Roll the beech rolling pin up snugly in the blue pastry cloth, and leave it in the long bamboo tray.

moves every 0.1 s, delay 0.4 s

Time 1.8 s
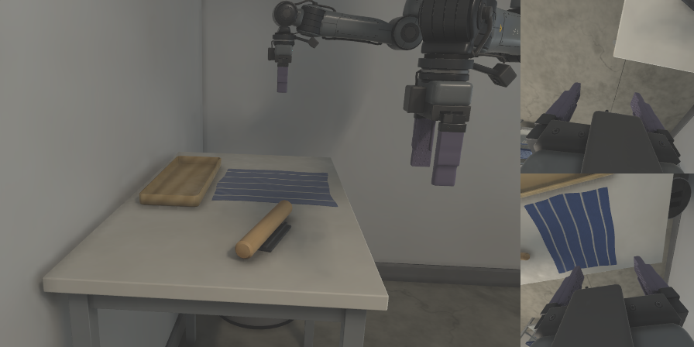C516 R518529591500600500506500600094e607484598 L562542404500600500506500600094e625490469

hold
R500503500 L500503500
R500509500e500509500 L500509500e500509500
R500517500e500518500 L500517500e500518500
R501523500e500522500 L501523500e500522500
R500525500e501521500 L500525500e500521500
R500523500e500521500 L500523500e500520500
R500521500e500520500 L500521500e500520500
R500519500e500520500 L500519500e500520500
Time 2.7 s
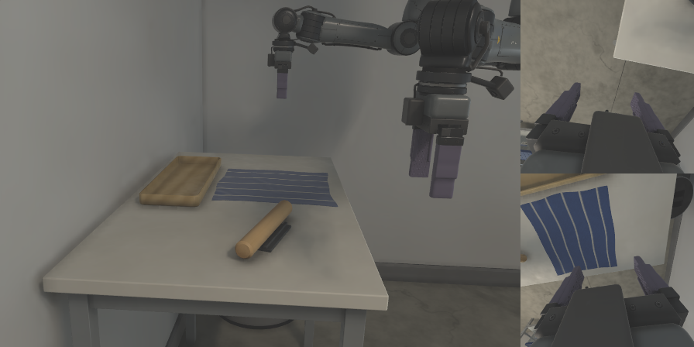C516 R518534591500600500506500600094e607488598 L562547404500600500506500600094e625493469

R500518500e500520500 L500518500e500520500
R500513500e499520500 L500513500e501520500
hold
hold
hold
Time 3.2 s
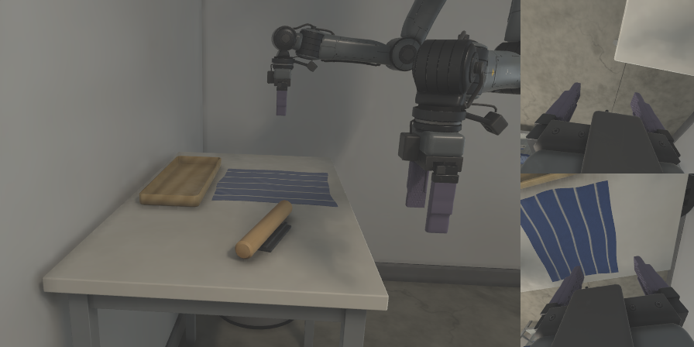C516 R518547591500600500506500600094e608499598 L562559404500600500506500600094e625505469

hold
hold
R504502500 L488504511500510500476
R507503499 L476508524500521500500
R510504499 L465511535500531500500
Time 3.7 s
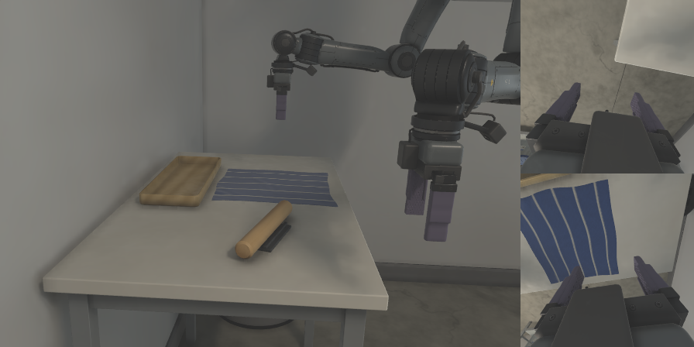C516 R518549591500600500506500600094e607504598 L562562404500600500506500600094e625510469

R512504499 L459513541500537500500
R513504498 L456513543500539500500
R513504498 L455513544500539500500
R514505498 L454513543501540501500
R514505498 L455513543501540501500
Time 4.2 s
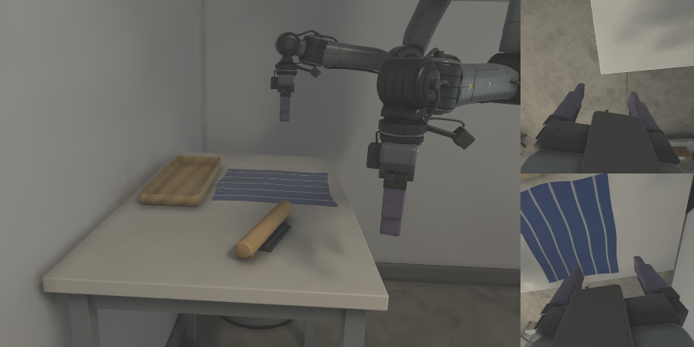C516 R521550591500600500506500600094e610505598 L551565416500600500541500591073e624510471

R513505498 L456513544500539500500
R513504498 L455513544500539500500
R513504499 L455513543501539501500
R513504499 L457512541501538501500
R511504499 L464510535500532501500
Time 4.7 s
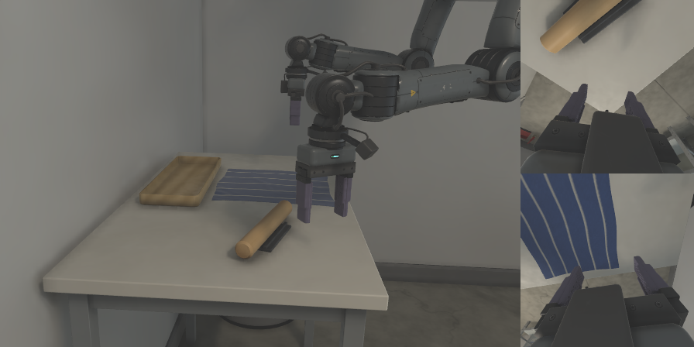C516 R529552589500600500506500600094e618508598 L527573441500600500592500538070e614508470

R508503499 L472507527500524501500
R504502499 L485504514501513500500
L495501504
hold
hold
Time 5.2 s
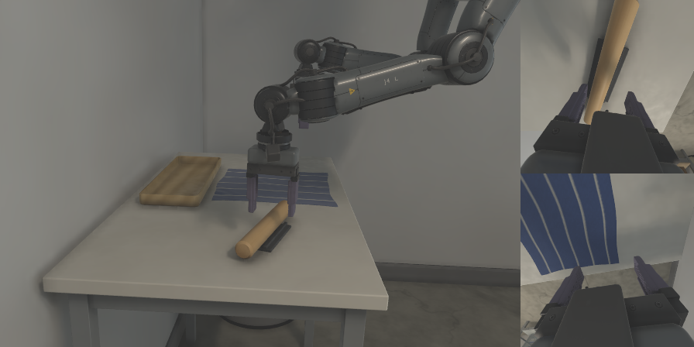C516 R535555588500600500506500600094e624509599 L506579463500600499596500472070e594501467

L502511502500501501500
L503521503500503501460
L504524502500502500460
L500520501500500500460
L499511500500500500460
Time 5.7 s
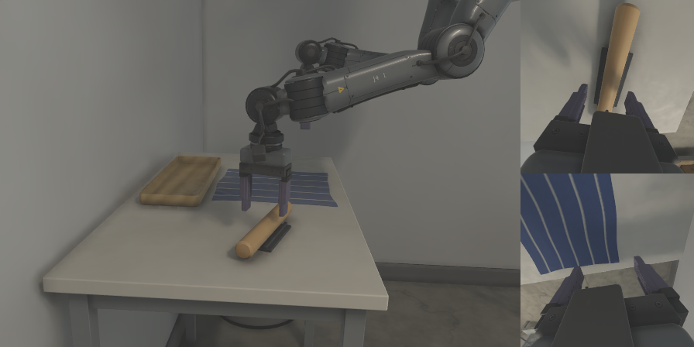C516 R536555588500600500506500600094e625509599 L504580466500600500594500465070e589498467

L500504500500500500460
L500500501500500501460
L500500501
hold
hold
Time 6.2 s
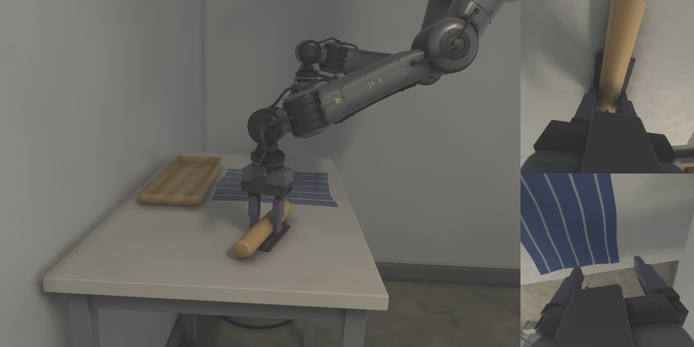C516 R536555588500600500506500600094e625509599 L505590466500600500593500463035e586496466

hold
L502485501e511507504
L508470503e524514506
L525471507e539521509
L540479510
L542487511500500499500
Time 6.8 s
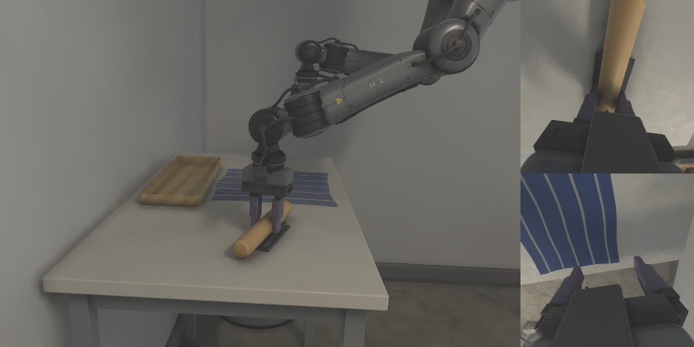C516 R536555588500600500506500600094e625509599 L505589466499600500593501463035e586497466

L531491508
L515495503
hold
hold
hold
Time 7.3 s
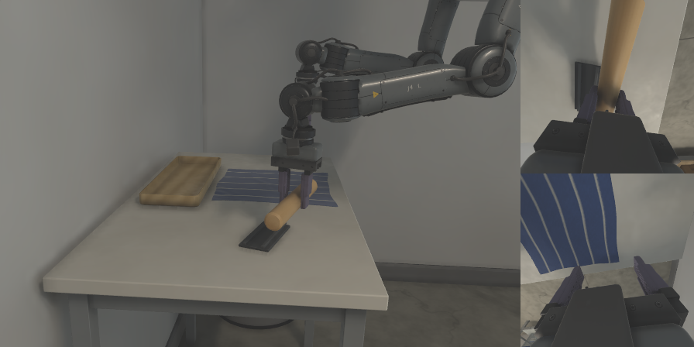C516 R536555588500600500506500600094e625509599 L521577470499600500593501463035e607507471

hold
B506499500
B517497500
B530495500
L496498501 B541494500
B550493500
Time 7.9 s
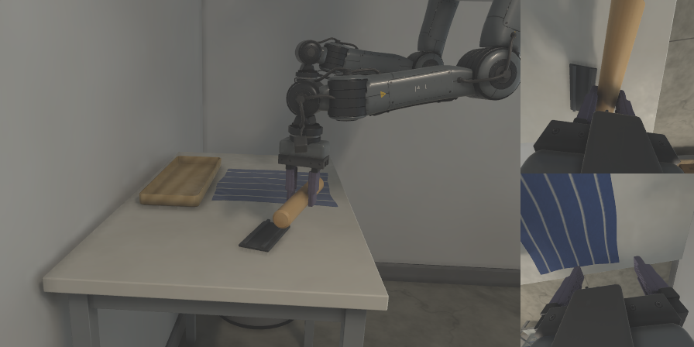C516 R536555588500600500506500600094e625509599 L523576471500600500593500463035e611508472

B556492500
B561491500
B563490500
B562490500
B559491500
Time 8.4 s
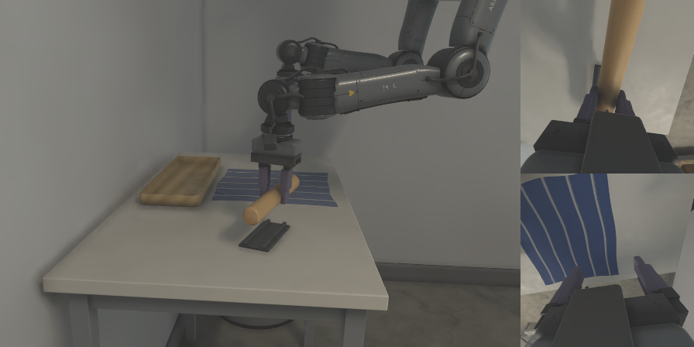C516 R519555592500600500506500600094e608509602 L506577474500600500593500463035e594508476

B554492500
B546493500
B536494500
B525496500
B513498500
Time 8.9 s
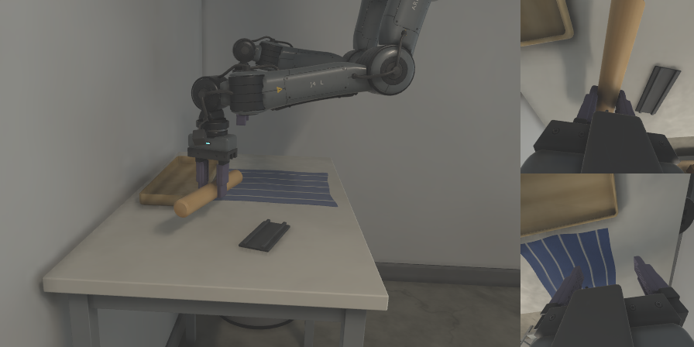C516 R485555599500600500506500600094e575509610 L473576482500600500593500463035e561508483

hold
hold
hold
hold
hold
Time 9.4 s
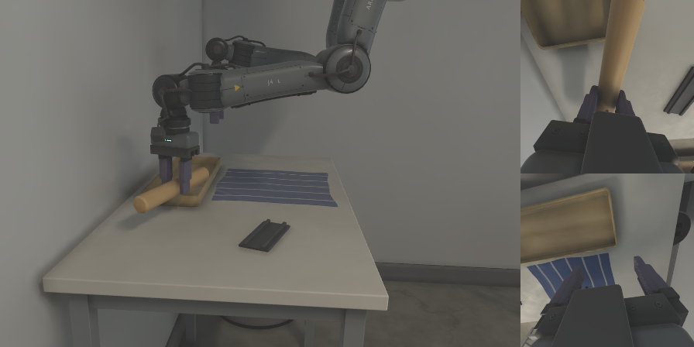C516 R467555603500600500506500600094e557509614 L455576486500600500593500463035e543508487

hold
hold
R507502499500496500460 L506500508500499500500
R516505498500492500460 L513500517500498500500
R525508498500488500460 L523502527500497500500
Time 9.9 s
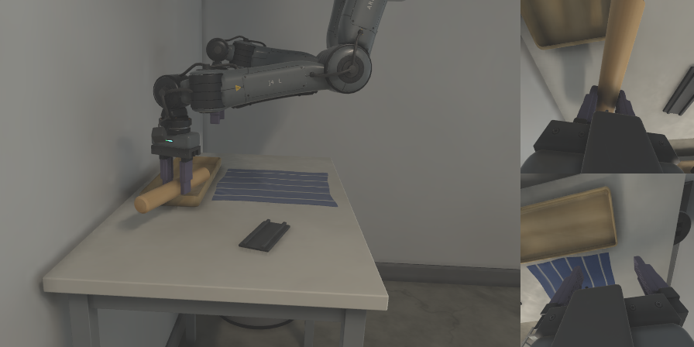C516 R468555603500600500506500600094e557509613 L455576486500600500593500463035e543508487

R529510497500485500460 L528502534500496500500
R532511495500483500460 L530502538500496500500
R534512495500482500461 L531502540500496500500
R535512495500481500500 L532502540500495500500
R536512495500481500500 L533503541501495500500
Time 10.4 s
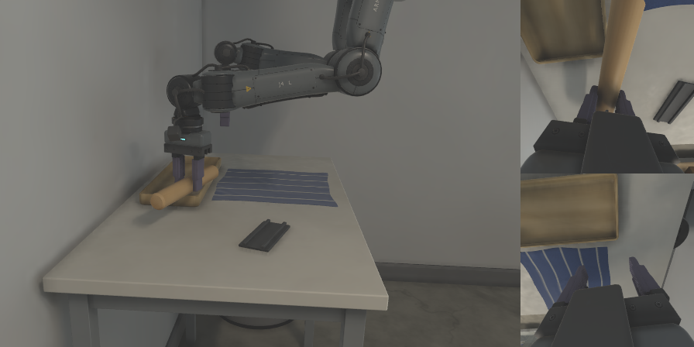C516 R475557602500600500492500600071e563510614 L463577494499600500594501466035e549509489

R536512496500481500500 L532503541501496499500
R536512496500481500500 L532502540500496499500
R535512496500481500500 L531501540500495500500
R536512495500481500500 L532502540500495500500
R536512495500481500500 L533502540500496500500
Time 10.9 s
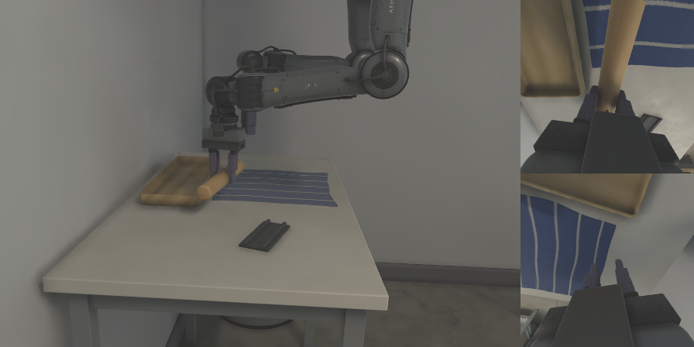C516 R497565598500600500455500589024e585509616 L483579518500600500597500475035e567510489

R536512495500481499500 L533502541501496500500
R535512496500481499500 L532502540501495500500
R535512496499481500500 L530502539500495499500
R535512496499481500500 L526504534500497499500
R536512495500481500500 L521506528500498500500
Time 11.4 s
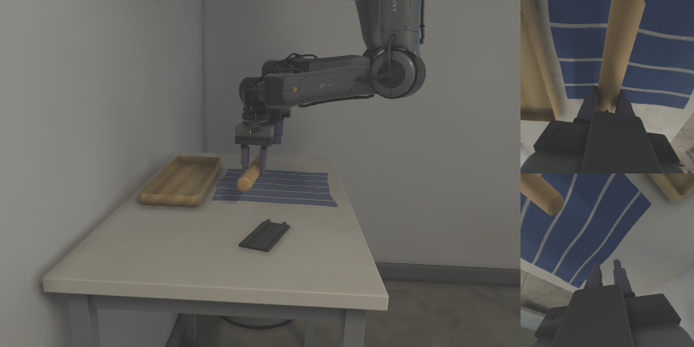C516 R514570596500600500428499570024e598505623 L500580537499600500599500483035e571510485

R535512494500481500500 L515512520
R534512495500482500500 L510517514
R532511496500484500500 L506519508
R529510497499485500500 L503519503501500500521
R523508496499488499500 L500512500
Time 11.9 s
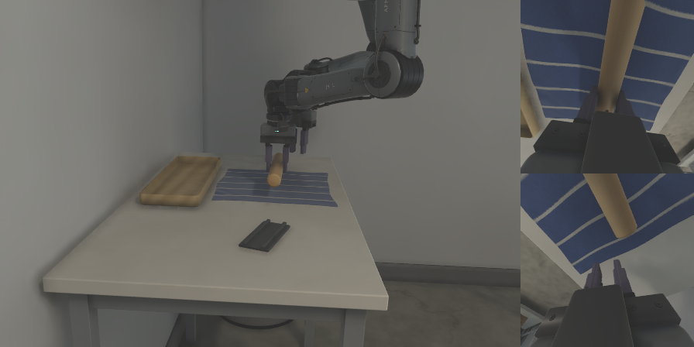C516 R534577592500600500408500539024e605499639 L515583555500600499600500490035e569510484

R517506497500491499500 L500505500500500500500
R509503498500495500500
R503501500
hold
L500500499
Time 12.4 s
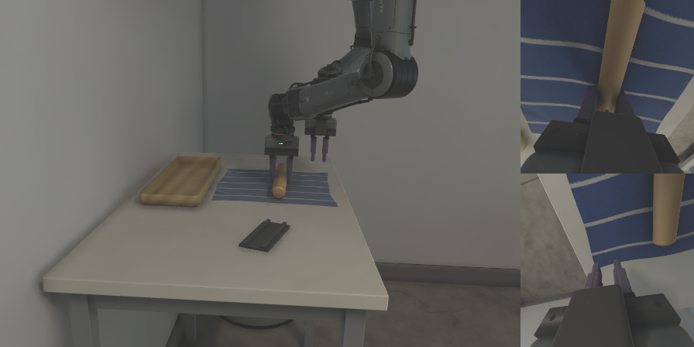C516 R549582590500600500401500513024e597494658 L517591558500600500600500490040e567510486

hold
hold
R500501496 L500488495
R500502491 L501476490500500500468
R499503487 L511475482
R499503485 L524480477
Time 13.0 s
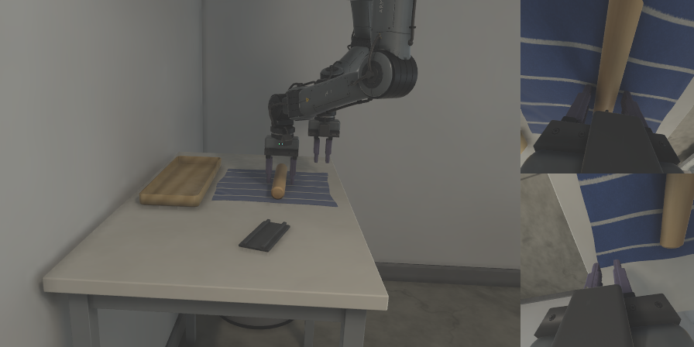C516 R551583590500600500400500510024e595493660 L517591558500600500600500490056e566510487

R500504483 L536490473
R500505482 L544499472
R500507485 L546503473
R500509489 L542504475
R499511494 L532512481e511489477
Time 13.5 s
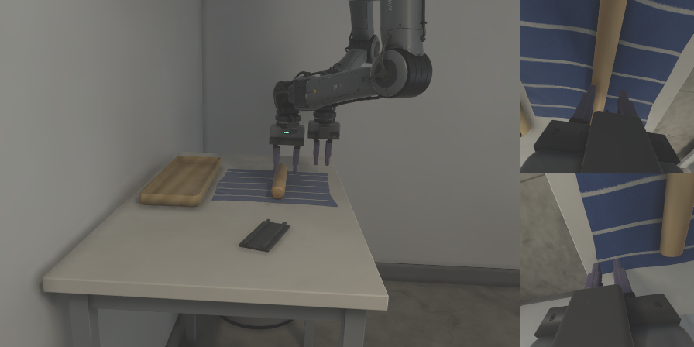C516 R550584585500600500400500510024e592496658 L522581551500600500600500490035e573509478

R499512497 L521520487e509494491
R500511500 L511523495e504499500
R500508500 L503521499e500502505
R500504500 L500513500e500502505
R500501500 Le500501502
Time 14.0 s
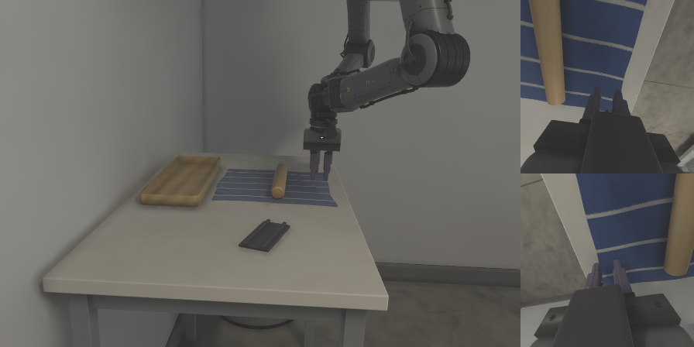C516 R550589577500600500400500510024e587500653 L543584536500600500600500490024e580501458

hold
L500500500
hold
R499502500 L498502500
R497504500 L496504500
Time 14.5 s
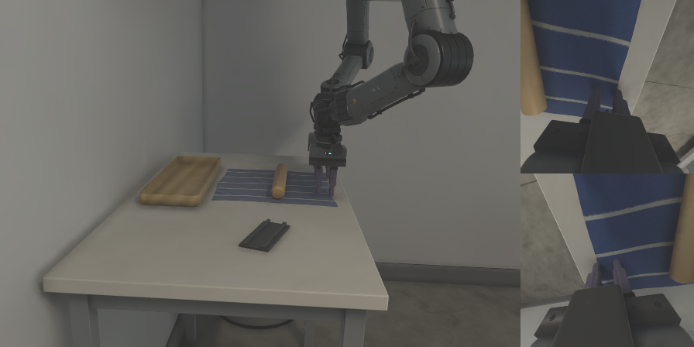C516 R550592577500600500400500510024e586500652 L546592535500600500600500490024e581502459

R497505500 L496506500
R499505500 L499506500
R500505501 L500505500
R500505501500499500500
L500505500500500500500
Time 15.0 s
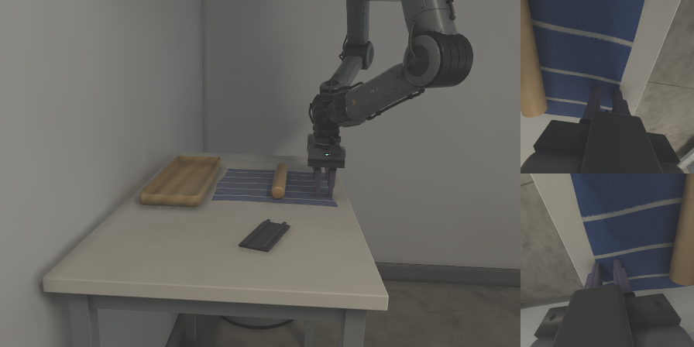C516 R549593577500600500400500510024e586501651 L545593535500600500600500490024e581502460

R500505501500500500500
hold
hold
R499503501500500500492 L499504500500500500492
R497502501500500500490 L498503500500500500490
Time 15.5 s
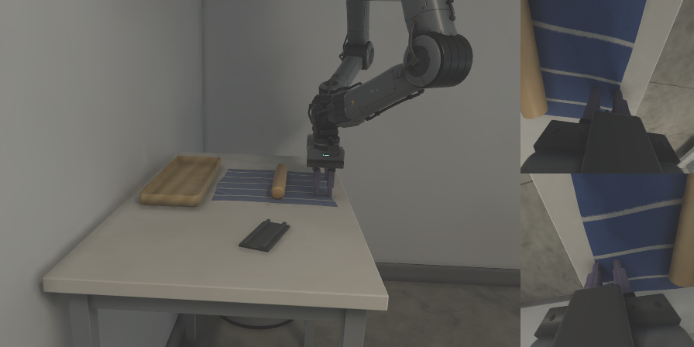C516 R549593577500600500400500509024e586501651 L545593535500600500600500490024e581502461

R495502501500500500490 L496503500500500500490
R494502501 L494503500
R494502501500500500493 L494503499
R494502501500500500493 L495503499500500500492
R497502501500500500495 L496503499500500500493
L498503499500500500495
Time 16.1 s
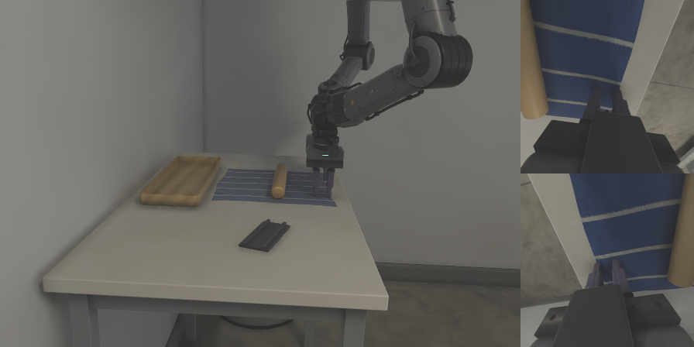C516 R548593577500600500400500509015e587501650 L544593535500600500600500490024e581502461

hold
hold
hold
hold
hold
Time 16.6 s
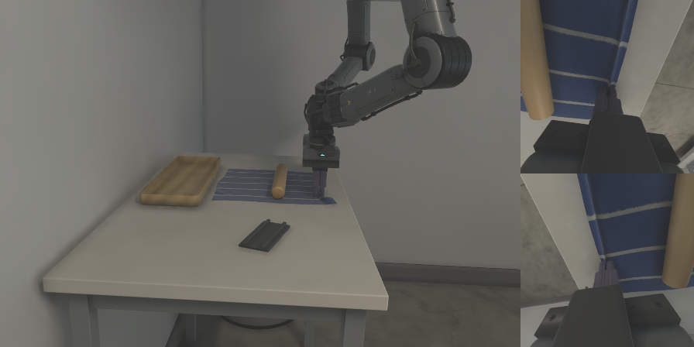C516 R546593577501600500400501509002e587501649 L542593536501600500600499491006e582503462

hold
hold
R495493502 L496493499
R490483502 L491484499
R482477501 L482477500
R475477501 L474477501
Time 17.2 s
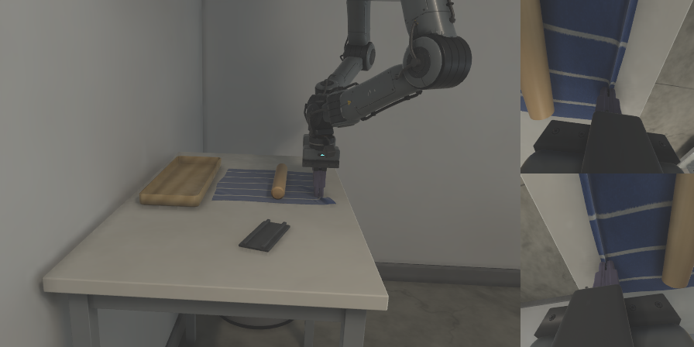C516 R546593577501600500400501509002e587501649 L542593536501600500600499491002e582503462

R469484503 L468484502
R466492504 L466492502
R465498503 L465498502
R464500502 L464500501
R464501502 L464501501
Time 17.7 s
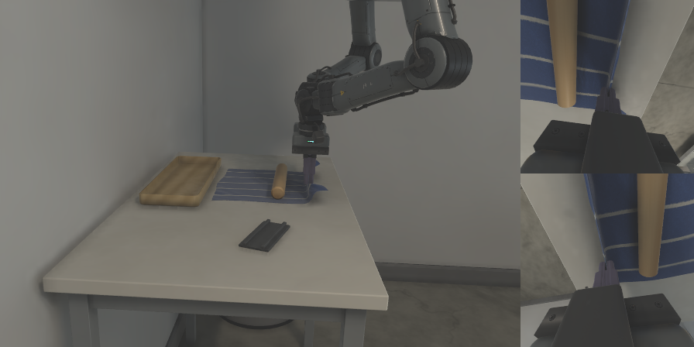C516 R537584578501600499400501509002e591502646 L533584536501600501600499490002e583503464

R466502503 L466502501
R472504503 L472505501
R480508502 L480508501
R489513501 L490513500
R496517501 L497517499
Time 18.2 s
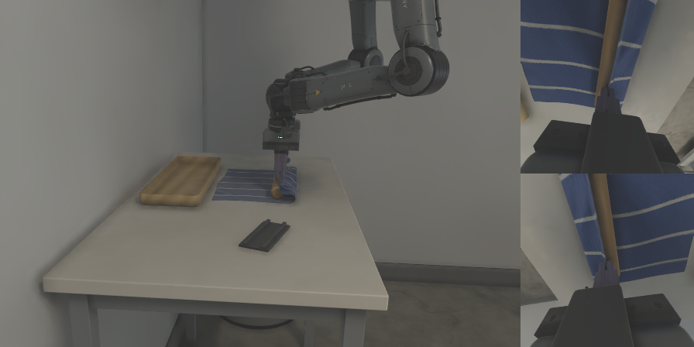C516 R518583580501600500400501509002e589507632 L514583538501600500600499491002e579507477

R504522501 L504522499
R504518501500500501512 L503517500500500500512
R499509501 L498509500
R497503501 L497503500
R497501500 L498501500
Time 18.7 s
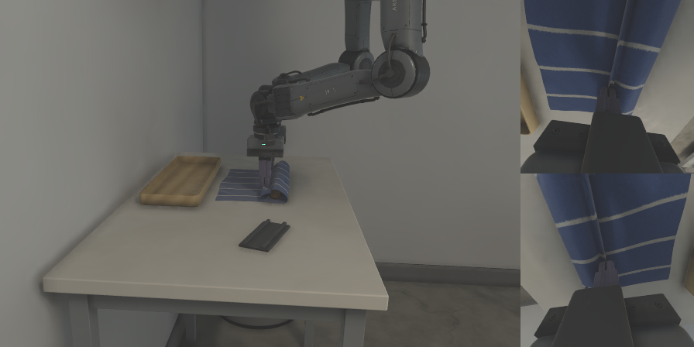C516 R510589581501600500400501509002e581509628 L506589539501600500600499490002e572509482

R496500499 L497501500
R493499500 L492499500
R491497501 L490496501
R491488501 L491488501
R495479500 L496480500
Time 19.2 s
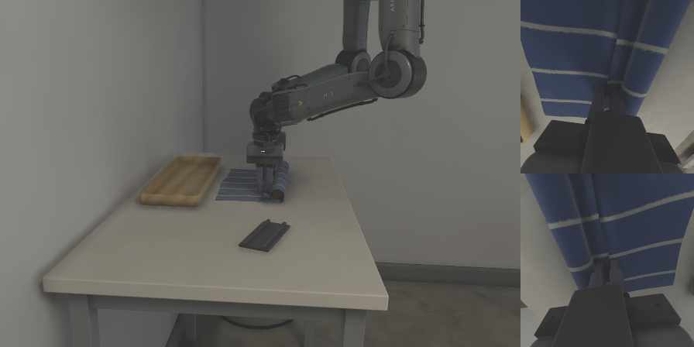C516 R509592581500600500400500509014e578509630 L505593539501600500600499491014e570510483

R504476499 L505476499
R511479500 L511478499
R509487500 L509487500
hold
hold
